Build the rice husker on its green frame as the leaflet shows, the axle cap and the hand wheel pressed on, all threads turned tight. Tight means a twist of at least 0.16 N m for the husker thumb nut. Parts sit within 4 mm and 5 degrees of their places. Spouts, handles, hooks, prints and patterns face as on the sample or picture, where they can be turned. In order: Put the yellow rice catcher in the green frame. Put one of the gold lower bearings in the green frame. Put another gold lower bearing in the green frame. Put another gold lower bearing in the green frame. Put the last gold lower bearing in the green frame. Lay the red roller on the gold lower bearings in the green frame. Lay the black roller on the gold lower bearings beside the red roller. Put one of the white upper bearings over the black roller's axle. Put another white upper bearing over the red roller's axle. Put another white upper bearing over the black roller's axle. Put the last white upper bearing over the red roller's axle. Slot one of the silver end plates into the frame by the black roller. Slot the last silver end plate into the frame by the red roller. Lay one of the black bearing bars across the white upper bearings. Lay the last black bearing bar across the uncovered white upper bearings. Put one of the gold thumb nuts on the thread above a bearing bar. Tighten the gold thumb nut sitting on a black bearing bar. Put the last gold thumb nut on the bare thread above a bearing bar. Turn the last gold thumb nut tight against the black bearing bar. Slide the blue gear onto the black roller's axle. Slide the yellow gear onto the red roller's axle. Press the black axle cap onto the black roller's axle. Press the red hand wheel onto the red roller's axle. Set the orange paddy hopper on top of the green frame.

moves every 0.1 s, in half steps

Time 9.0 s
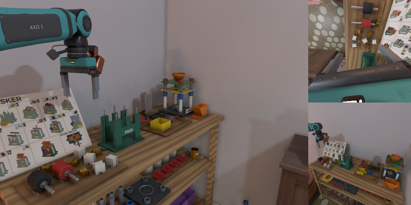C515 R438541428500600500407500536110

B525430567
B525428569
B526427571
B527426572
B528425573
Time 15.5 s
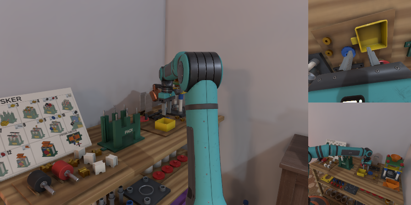C515 R519595548500600500439500421042

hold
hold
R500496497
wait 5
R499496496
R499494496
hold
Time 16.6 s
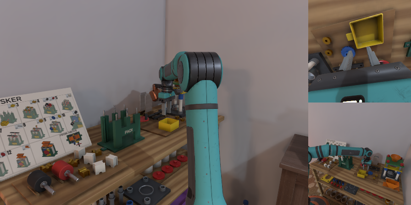C515 R519595548500600500439500421042

hold
R500496497
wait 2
R497492482500500500506
R492488466
R485484438
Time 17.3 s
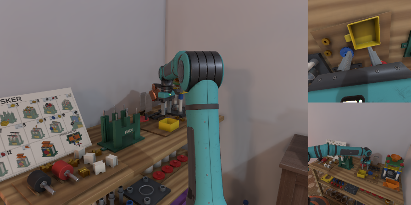C515 R518594545500600500439500421048

R482486418
R479492403
R479500403
R481508422
R486510445500498500500
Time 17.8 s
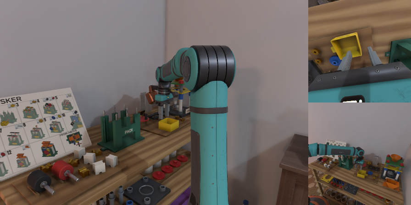C515 R514594526500600500439500420048

R493506470
hold
hold
hold
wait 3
R500512497
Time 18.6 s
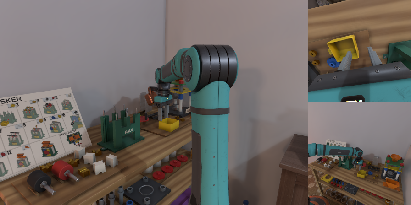C515 R513594524500600500440500420048

R500526497
R500540497503500500500
R500542500
R502540499
R500540497500500500500
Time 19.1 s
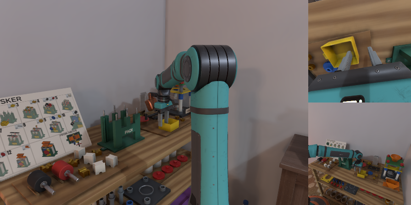C515 R513604524500600501440501420048

R500536497
R499532498
R499520498
hold
hold
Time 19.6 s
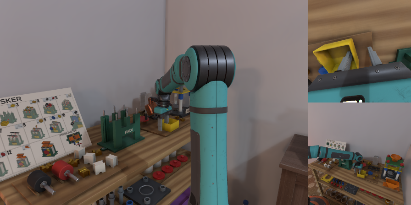C515 R513609524500600500440500420048

R500496497500500500460
R500498497500500500460
R500498497500500500460
R500498497500500500479
hold
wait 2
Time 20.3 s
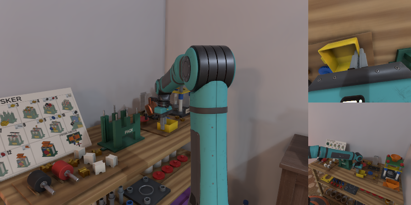C515 R513609524500600500440500420002

hold
R500496497500500500540
R500496497500500500540
R500496497502500499538
hold
R499498498
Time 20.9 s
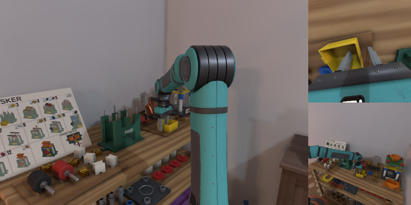C515 R513609524500600501440501420048

hold
R500490500
R500474497
R500454497
R499436496
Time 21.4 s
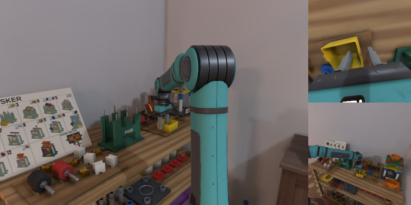C515 R513606524500600501440501420048

R500434497
R500438497
R500456497
hold
hold
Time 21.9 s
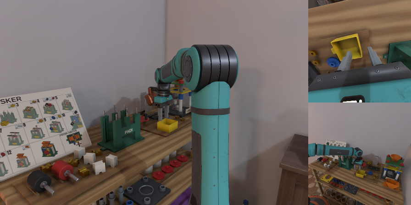C515 R513594524500600501440501420048

R500498497498500501500
hold
hold
hold
hold
R500498497
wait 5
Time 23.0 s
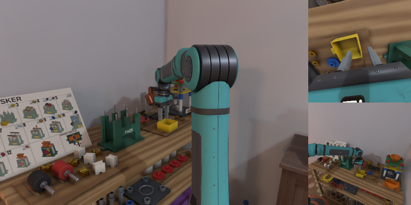C515 R513595524500600500440500420048

R496510491
R491524484
R488536481
R491540484
R496542491
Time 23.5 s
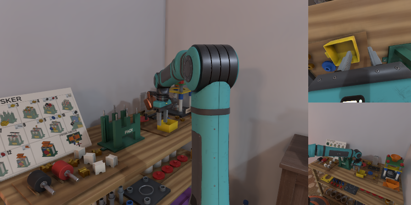C515 R511601521500600500440500420048

R498542494
R499538498
R499532498
R499520498
hold
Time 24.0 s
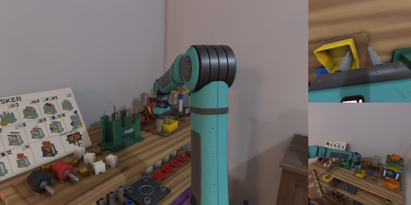C515 R511609521500600500440500420048

hold
R500496497502500499460
R500496497502500499460
R500498497502500499460
R500498497500500500475
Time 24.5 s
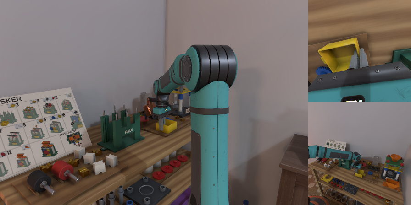C515 R511609521500600501440501420003

hold
hold
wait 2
R500498497500500500540
R500498497500500500540
R500498497500500500540
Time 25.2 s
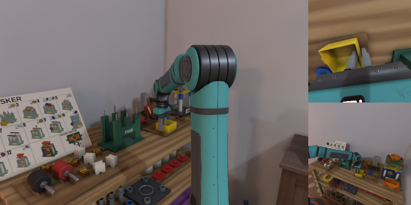C515 R511609521500600500440500420025

R499496498500500500523
hold
hold
R502490499
R504474502
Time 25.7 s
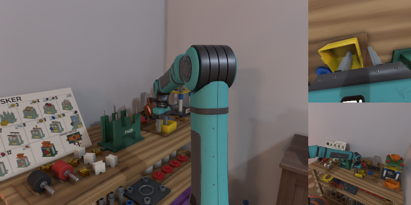C515 R511609521500600500440500420048

R506454505
R509438508
R507434510
R509440508
R506456505
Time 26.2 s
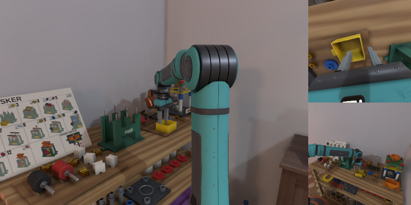C515 R513597523500600500440500420048

R504476502
hold
hold
R512492513
R527486532
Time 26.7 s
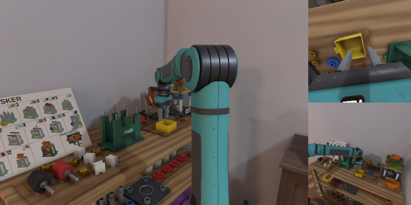C515 R513595524500600500440500420048

R548486561
R560494580
R558504577
R546510558
R524506529
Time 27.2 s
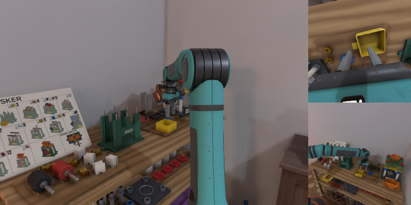C515 R525594539500600500440500420048

R510500510
hold
hold
hold
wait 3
R502512499
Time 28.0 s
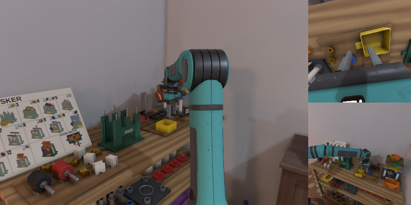C515 R526595541500600500440500420048

R502526499
R502540499
R499540498
R499540498
R499540498
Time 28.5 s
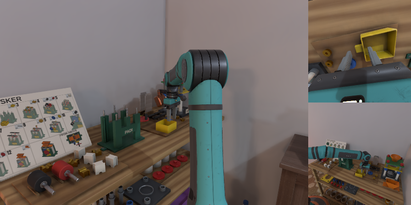C515 R526603541500600500440500420048

R500536497
R500530497
R500518497
hold
hold
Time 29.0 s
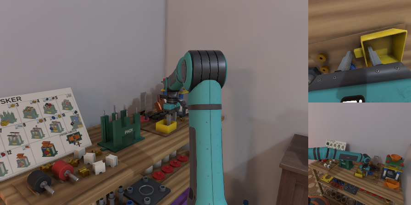C515 R526609541500600500440500420048

R500496497503500500460
R500496497501500502460
R500496497500500500460
hold
hold
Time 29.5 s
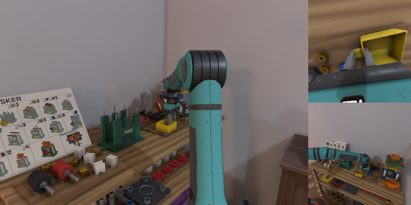C515 R526609541500600500440500420027

hold
R499478496
R500462493
R498458484501508502500
R498470474500518500500
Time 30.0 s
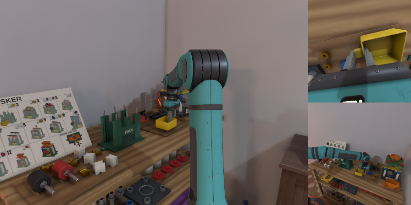C515 R526604540500600500438500422027

R494484459500530500500
R492490447500540500500
R489494431500544500500
R488496424500548500500
R487496419500546500500
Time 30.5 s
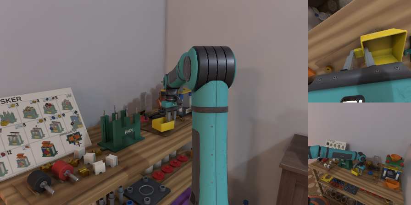C515 R524603527500600500417500445027

R484496417500548500500
R483496412500548500500
R479496410499548502500
R476496407499546502500
R475496407499546502500
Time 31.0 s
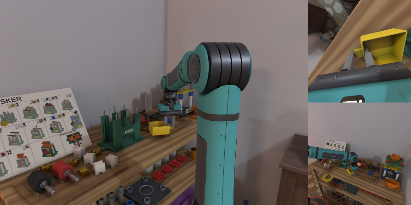C515 R520603508500600500402500478027

R473498406500548500500
R471498405500548500500
R468498406500548500500
R465498407500548500500
R462500409500548500500
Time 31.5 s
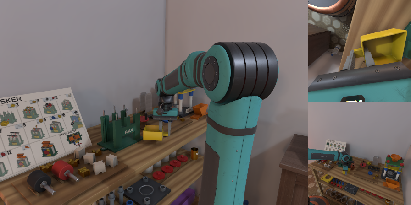C515 R513603488501600501401500515027

R462502412500546502500
R459502416500546502500
R460502420499548502500
R457504424498548501500
R455506432498546501500
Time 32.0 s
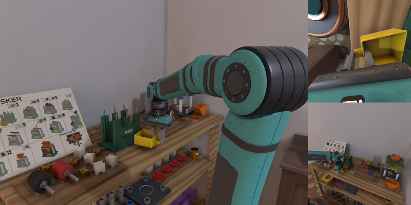C515 R503604470500600501413500550027

R459508447500540500500
R463510467501532502500
R467516489500520503500
R469518506
R478514511
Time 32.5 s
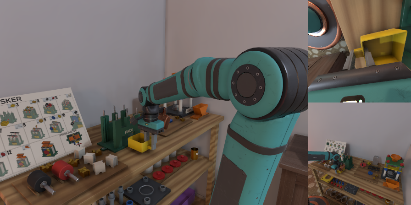C515 R495608465500600500424500565027

R490506506500500500500
hold
hold
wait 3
R500498500
hold
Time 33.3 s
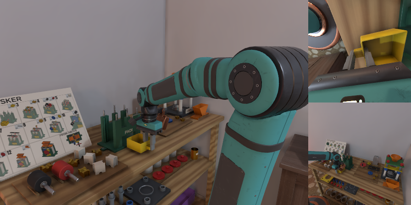C515 R494608466500600500424500565027

hold
R502498499
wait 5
R492498506500500497500
R482498516
R469498529500502497500
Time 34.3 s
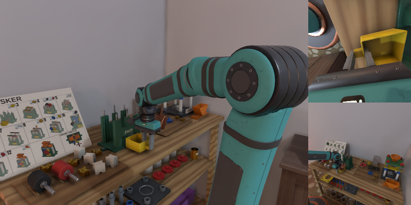C515 R492609468501600500424501565027

R463498534
R456498538
R455498537
R459500533
R470500526
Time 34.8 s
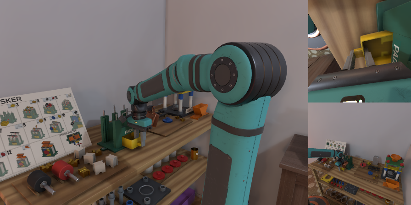C515 R483609476502600500425501566027

R483500514
hold
hold
hold
R499498498500500500511
hold
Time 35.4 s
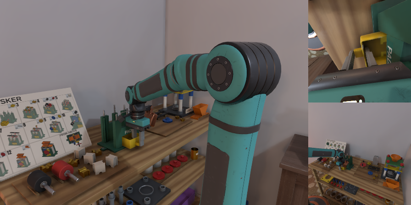C515 R482609477502600500425501566038

hold
R502498499
hold
hold
R502480499
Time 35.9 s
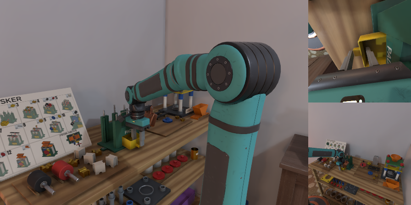C515 R482609477502600500425501566038

R500458497
R502432496500500503500
R505424493
R517438483
R530464471
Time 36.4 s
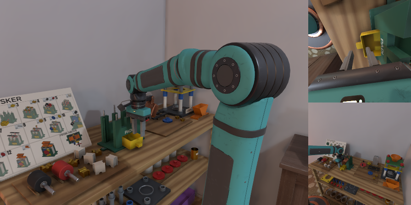C515 R483596476500600500425500566038

R548492455
R557512450
R548538458
R529558475
R511566491500500500500
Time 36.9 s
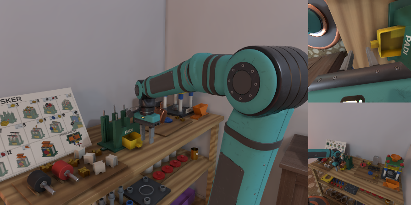C515 R492603468500600500425500566038

R505558496
R503534497
R502514499
hold
hold
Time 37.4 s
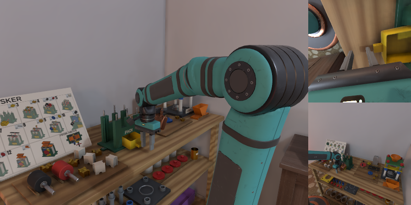C515 R493609468500600500425500566038

R491498505500500500526
R482498513
R472498522
R470498526
R470498526
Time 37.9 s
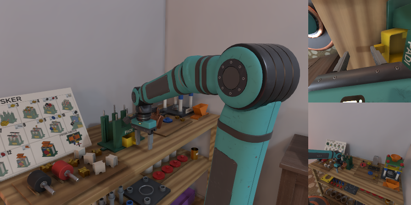C515 R488609472500600500425500566064

R471498525
R473498521
R479498516
R488498508
R495498504
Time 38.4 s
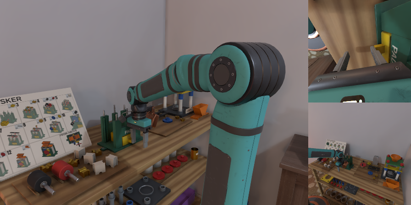C515 R483609476500600500425500566064

hold
hold
hold
R509482489
R516468478
R511460461
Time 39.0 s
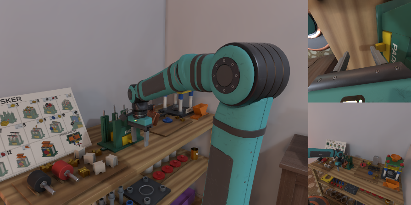C515 R485606474500600500425500566064

R495466446
R462470432
R434470425500500500481
R409468423500502500500
R396468426
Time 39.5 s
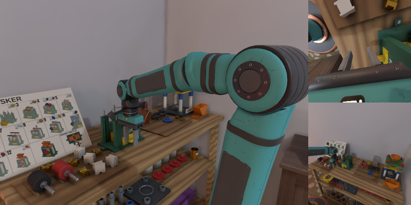C515 R473599459500600501425500566045

R387468432
R384468435
R380470438
R379470439
R377472443499502501500
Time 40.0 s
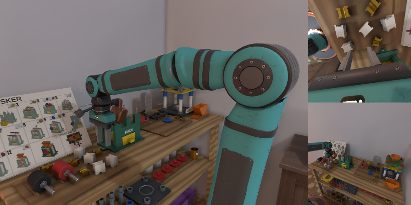C515 R447593445501600501425500566045

R376476445
R375480448
R372486448
R372494451
R372506454499502501500
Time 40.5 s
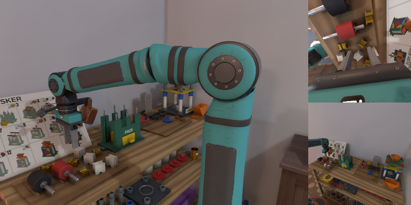C515 R419590434501600501426500567045

R377524460
R388538466
R416548479
R447546489500502503500
R478530496
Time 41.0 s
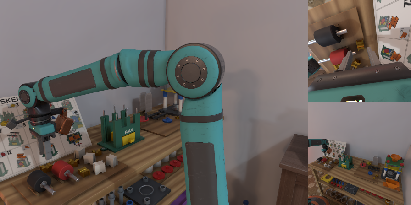C515 R399598428501600500427500568045

hold
hold
hold
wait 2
R503498503
hold
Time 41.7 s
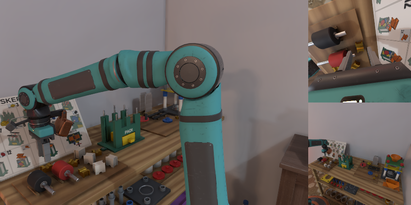C515 R399599429500600500427500568045

hold
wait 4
R503510500
R503524500500502500500
R503538500
R503542500
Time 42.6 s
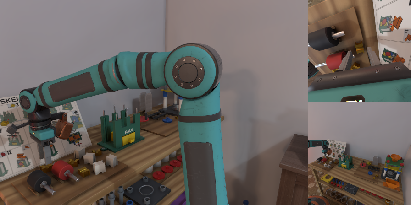C515 R399603429500600500428500569045

R503540500
R503536500
R501522499
hold
hold
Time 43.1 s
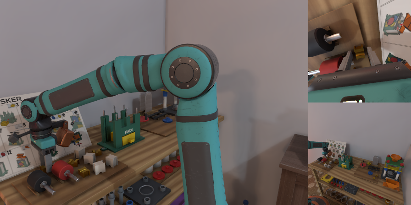C515 R399610429500600500428500569045

R503496500500500500460
R503498500500500500460
R503498500500500500461
hold
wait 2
R503480500
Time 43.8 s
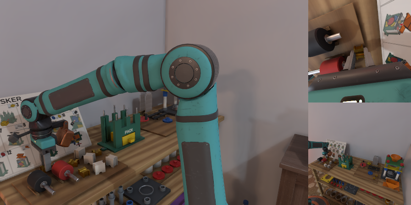C515 R399610429500600500428500569025

R501460501
R506436506
R511424514
R525414535
R538410558
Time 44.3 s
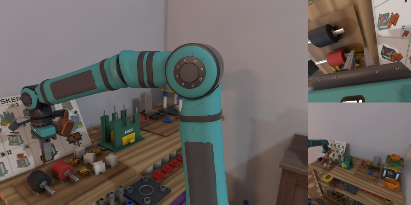C515 R400598431500600500428500569025

R550408576500498500500
R556410585
R560414589
R565420593
R568426596
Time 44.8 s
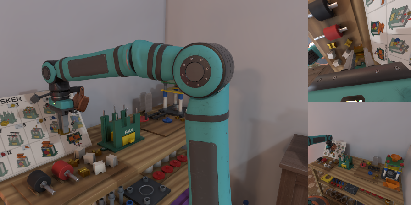C515 R412579449500600500427500568025

R572432597500498500500
R573440599
R576448602
R578458605503498500500
R582468607
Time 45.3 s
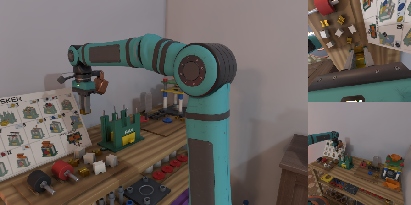C515 R428566472500600499426500567025

R583478608501496499500
R580488606
R571496597501496499500
R557506580
R538526552
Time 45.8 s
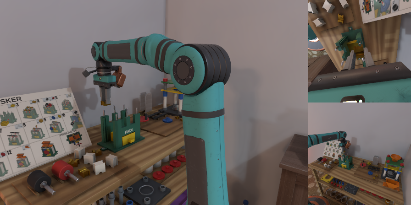C515 R445564494500600500425500566025

R519548528502498499500
R506558510
R501552502
R500532497
hold
